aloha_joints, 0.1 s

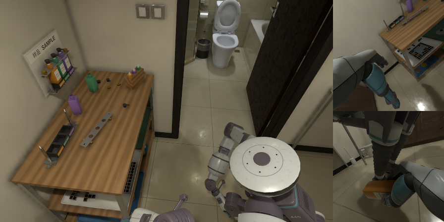R joints 70 56 -96 106 101 -58 -60, 149 -194 154, -75 -14 -64, -25 97 7, 45, tips 22 23 153, 34 88 155, 9 88 155. L joints 123 64 -26 131 84 -115 54, 608 307 906, 0 0 -100, -100 0 0, 119, tips 21 14 152, 30 -130 154, 6 -130 154. Torso joints 53. Base. Camera 469 509 1761, 21 -68 -70, -95 -31 1
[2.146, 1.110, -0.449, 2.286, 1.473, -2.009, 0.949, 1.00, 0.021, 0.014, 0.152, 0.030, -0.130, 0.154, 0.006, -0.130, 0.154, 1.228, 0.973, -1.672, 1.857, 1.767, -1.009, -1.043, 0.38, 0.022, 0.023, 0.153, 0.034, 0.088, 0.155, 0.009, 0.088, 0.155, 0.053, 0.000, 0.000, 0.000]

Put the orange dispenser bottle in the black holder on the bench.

[2.144, 1.110, -0.449, 2.287, 1.472, -2.008, 0.948, 1.00, 0.021, 0.014, 0.152, 0.030, -0.130, 0.154, 0.006, -0.130, 0.154, 1.287, 0.992, -1.656, 1.894, 1.793, -1.034, -1.025, 0.25, 0.023, 0.042, 0.150, 0.033, 0.080, 0.153, 0.009, 0.078, 0.152, 0.054, 0.000, 0.000, 0.000]
